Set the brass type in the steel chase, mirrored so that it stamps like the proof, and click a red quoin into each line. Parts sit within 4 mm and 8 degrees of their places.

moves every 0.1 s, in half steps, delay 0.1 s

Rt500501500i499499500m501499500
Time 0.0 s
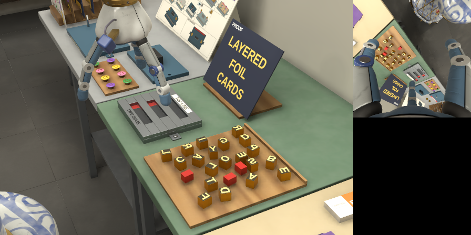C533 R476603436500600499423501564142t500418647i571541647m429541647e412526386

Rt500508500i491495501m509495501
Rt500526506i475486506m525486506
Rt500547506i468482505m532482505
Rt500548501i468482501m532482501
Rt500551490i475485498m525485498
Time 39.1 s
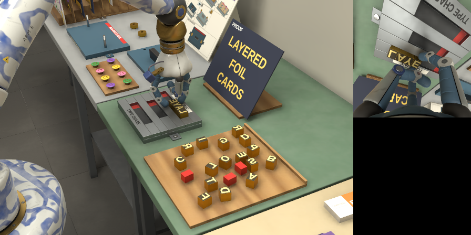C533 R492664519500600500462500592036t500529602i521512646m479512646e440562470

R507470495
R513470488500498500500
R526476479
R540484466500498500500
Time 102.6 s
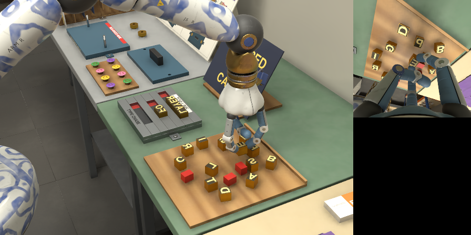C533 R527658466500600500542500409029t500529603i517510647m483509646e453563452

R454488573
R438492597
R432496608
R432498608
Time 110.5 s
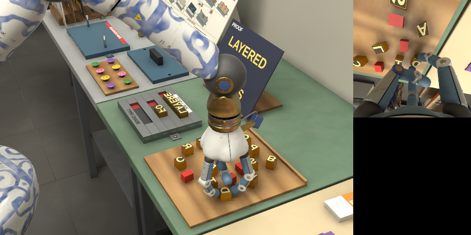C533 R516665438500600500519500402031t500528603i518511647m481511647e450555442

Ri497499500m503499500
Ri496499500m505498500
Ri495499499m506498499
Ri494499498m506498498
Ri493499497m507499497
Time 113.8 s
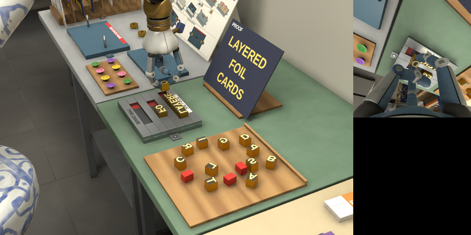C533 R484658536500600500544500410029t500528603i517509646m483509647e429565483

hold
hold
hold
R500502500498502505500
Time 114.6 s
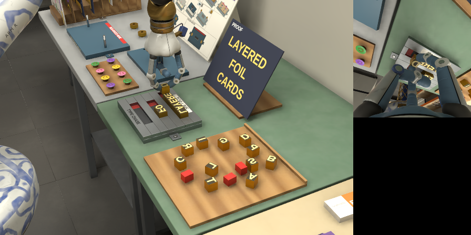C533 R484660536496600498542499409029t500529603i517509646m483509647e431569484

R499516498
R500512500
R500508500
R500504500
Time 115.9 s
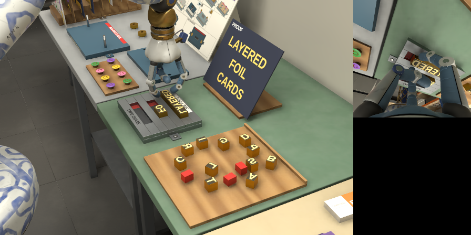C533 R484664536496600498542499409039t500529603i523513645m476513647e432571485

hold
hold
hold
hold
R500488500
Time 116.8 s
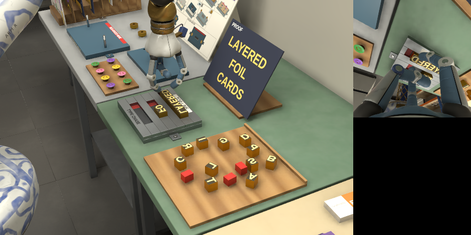C533 R484658536496600498546499411036t500528603i522512646m478512647e431568484

R510484477500464500500
R516492461500442500500
R521496450501424502500
R523498445499416503500e525480460
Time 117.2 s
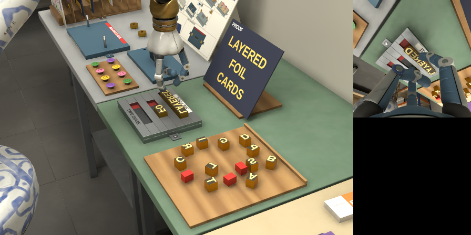C533 R487656529497600497573500432036t500528603i522512646m478512647e432565480

R524498447500414500500
R524500447500414500500
R523498445501414502500
R523498445501414502500
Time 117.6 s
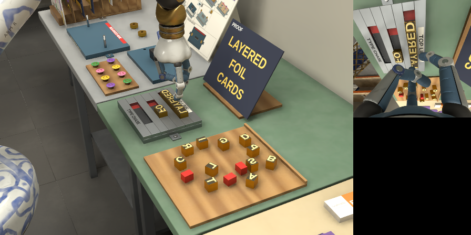C533 R492656517499600495599500489036t500528603i522512646m478512647e437560472

R523500445501414502500
R523500445500414500500
R522500443499412503500
R523500445501414502500
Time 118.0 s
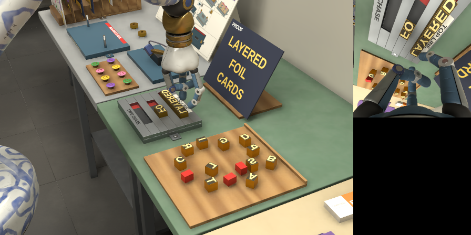C533 R497656505501600496586501552036t500529603i522512646m478512647e441556462

R523500445501414502500
R523500445501414502500
R523500445501414502500
R523500445501414502500
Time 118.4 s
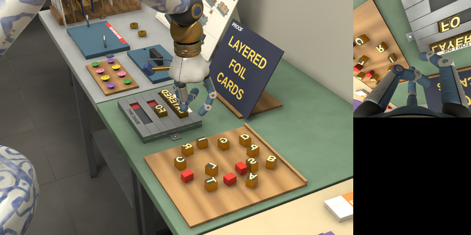C533 R502656494502600497537502593036t500528603i522512646m478512647e445554452

R523504445502416504500
R523508450502420504500
R519512456503428501500
R512514467503448501500
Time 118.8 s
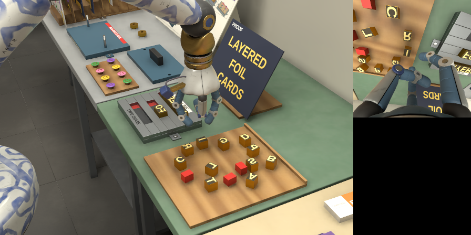C533 R507657482500600499477501597036t500529603i522512646m478512647e449554441

R509512479501468502500e514510477
R505508491500484500500e510508487
R501502497
hold
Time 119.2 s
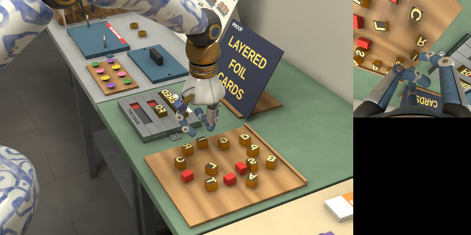C533 R508660478500600500456500590036t500528603i522512646m478512647e452556436

hold
R500508500
R500516500500502500500
R502522499
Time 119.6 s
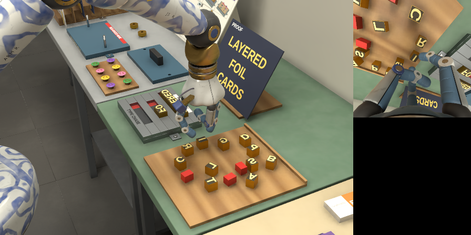C533 R508661478500600500457500590036t500528603i522512646m478512647e452556436

R502520499
R500514500
R500510500
hold
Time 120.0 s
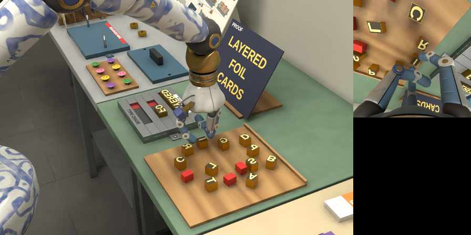C533 R508665478500600500457500590036t500528603i522512646m478512647e453558437

hold
hold
Ri495497501m505497500
hold
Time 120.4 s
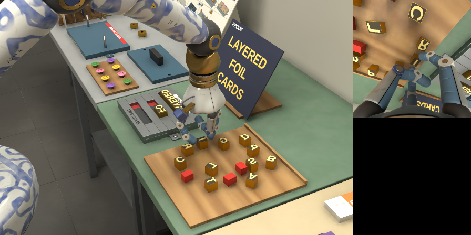C533 R508665478500600500457500590036t500528603i522512646m479512647e453558437

Rm504498500
Ri496498500
Ri496498499m502499499
Ri495498498m504499499
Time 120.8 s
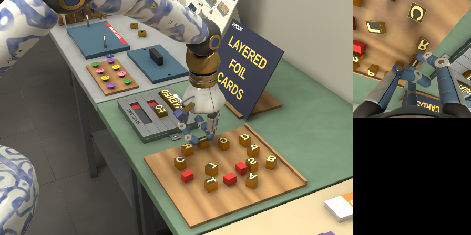C533 R508665478500600500457500590030t500529603i518510647m482510647e453558437

Ri494499497m505499498
Rm506499498
Ri494500497m507499498
Ri494501497m508499497
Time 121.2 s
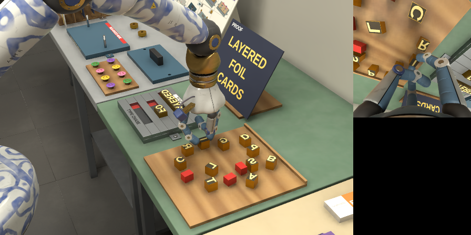C533 R508665478500600500457500590029t500528603i517509646m482509647e453558437

hold
hold
R497484499
R498468501
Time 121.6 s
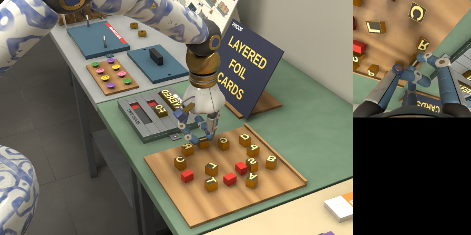C533 R508665478500600500457500590029t500529603i517510646m483509647e453558437

R498460501
R496460506
R485468521
R470480543
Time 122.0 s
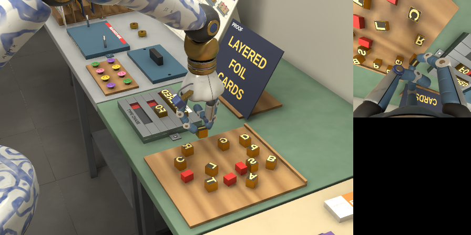C533 R507656480500600501457500590029t500528603i517510646m483509647e450554437

R451490570
R436494591
R428498598
R428502598
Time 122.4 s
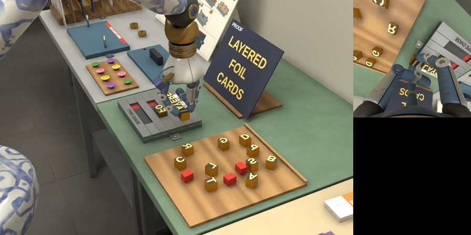C533 R496655496500600500457500590029t500528603i517510646m483509647e447552443

R433508594
R440510585501498502500
R458510560
R474510537
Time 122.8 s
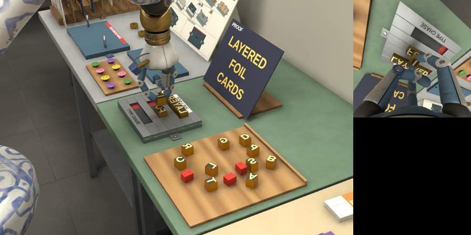C533 R482656515500600500456500590029t500529602i517510646m483509647e443554455

R487506516
hold
hold
hold
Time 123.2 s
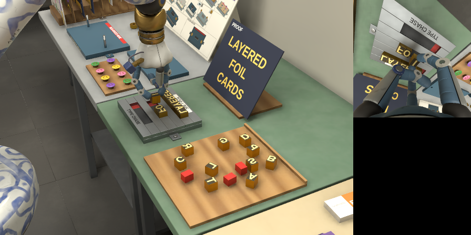C533 R480658518500600500456500590029t500528603i517510646m483509647e442555458

hold
hold
R502506499500498496500
R503512501500498494500
R502518499500498496500
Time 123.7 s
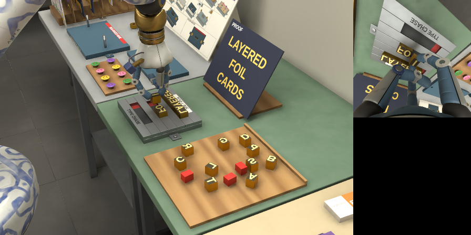C533 R480658518501600500456500590029t500529603i517510646m483509647e442555458

R501522497
R501520497499500498500
R501516497
R501512497
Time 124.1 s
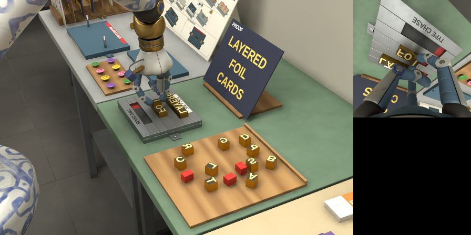C533 R481662518503600500455501589029t500528603i517510646m483509646e443556459

R501508497
R502504499
hold
hold
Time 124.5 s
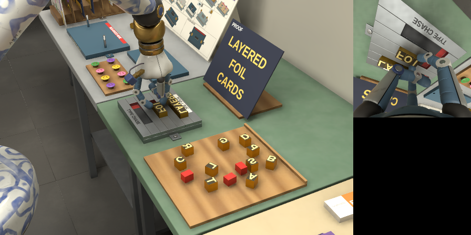C533 R481664518503600500455501589029t500528603i518511646m484510646e443556460

Ri498498501m499500501
Ri503501501m493503501
Ri505503500m494503499
Ri505504499m495504499
Ri504504498m495503499
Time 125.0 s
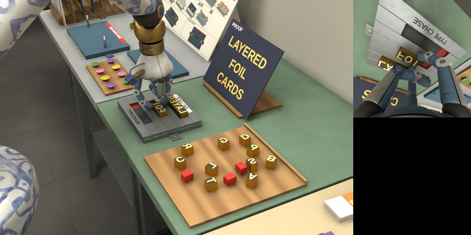C533 R481665518503600500455501589034t500529603i520511647m480511646e443557460

Ri500501499m495504500
Ri498499500m495503502
Rm496502503
Rm499499503
Rm500497502
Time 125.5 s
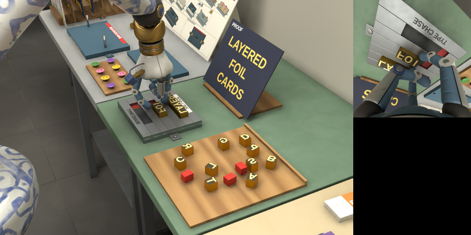C533 R481664518504600500455501589036t500528603i521513646m479513647e443556459

R500502500m501496502
Rm500496501
Rm499497499
Rm498500498
R500498500m495504499
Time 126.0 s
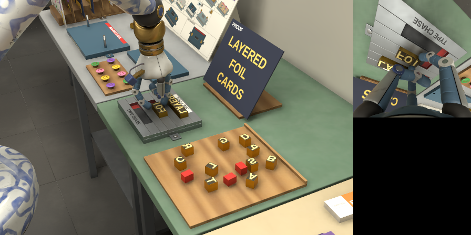C533 R481665518503600500455501589034t500528603i521513646m480510647e443556459

R500488500m496506499
R500476500m496508499
R501472493500504500500m500503500
R507470484500508500500m501499501
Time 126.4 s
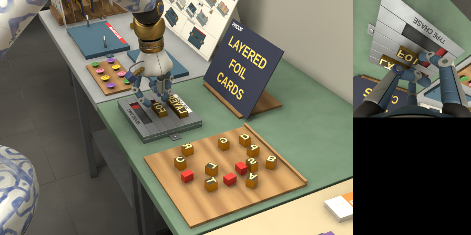C533 R481662518503600500455502589038t500529603i521513646m477515645e442555459

R514476471501514502500m502496501
R521486455501522502500i500499501
R532492431500536500500
R543494409500546500500
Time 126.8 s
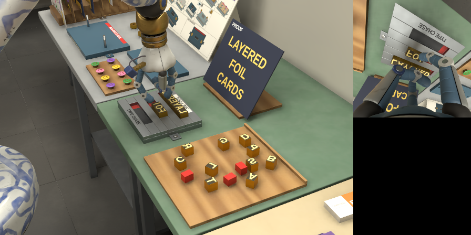C533 R484657510503600500469501595036t500528603i521513646m478513646e441551453

R547498399501550502500
R547500397501552502500e508488451
R547500397501552502500
R547500397501552502500
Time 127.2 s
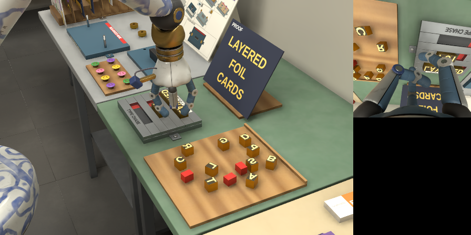C533 R493657490502600500501500600036t500529603i521512647m479513646e441548445

R547500399501552502500
R547504399501552502500
R543508405499548503500
R539510415498542501500
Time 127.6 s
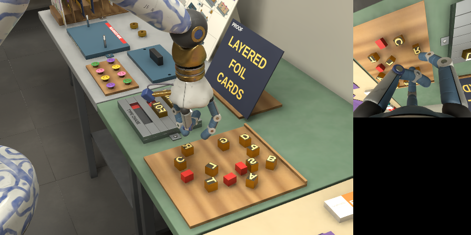C533 R503657468501600501540499592036t500528603i521512647m479513646e443547436

R529510439500530500500
R517510463500518500500
R508506484500510500500
hold
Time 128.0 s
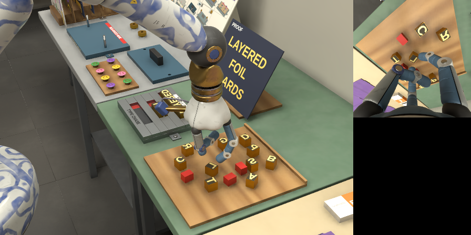C533 R509659454500600500560500580036t500528603i521512647m479513646e446549432

hold
R500500500
hold
R499508498
R497516499
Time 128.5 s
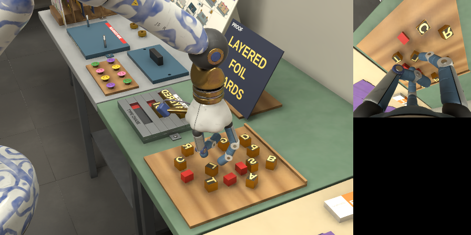C533 R510660453500600500562500579036t500529603i521512647m479513646e446549432

R500520500
R500520500
R500516500
R500510500
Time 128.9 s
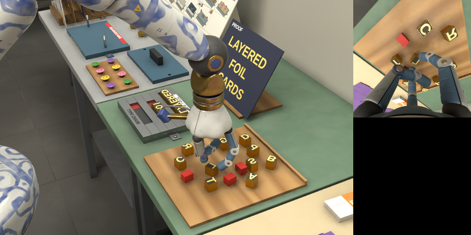C533 R510664453500600500562500579036t500528603i521512647m479513646e448551432

R500504500
hold
hold
hold
Ri495498500m505497501
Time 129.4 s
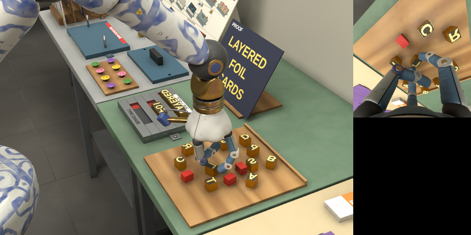C533 R510665453500600500562500579036t500528603i521512647m479513646e449552432

hold
Ri496498500m504497500
hold
Ri497498499m503499499
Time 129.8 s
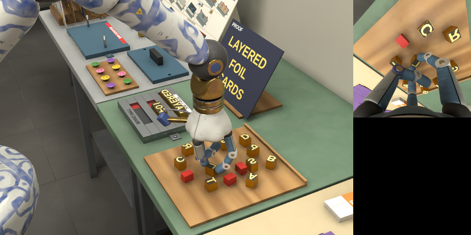C533 R510665453500600500562500579031t500528603i518511647m482510647e449552432

Ri496497498m505499498
Ri495497498m506499498
Ri494498497m507499497
Rm507499497
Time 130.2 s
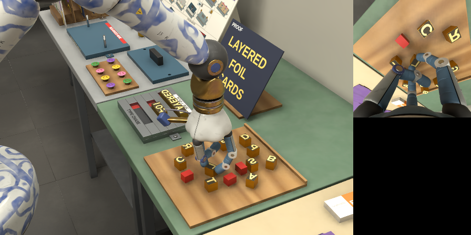C533 R510665453500600500562500579029t500528603i518509647m483509647e449552432

Ri493501498m508499497
hold
hold
R500484500
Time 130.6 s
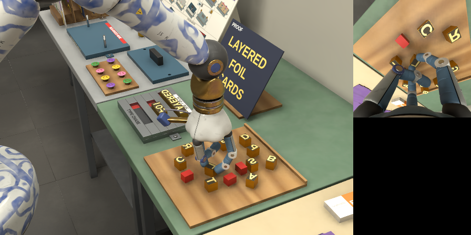C533 R510665453500600500562500579029t500529603i517509647m483509646e449552432

R500468500
R498460501
R496462506498504501500
R489470522498516501500
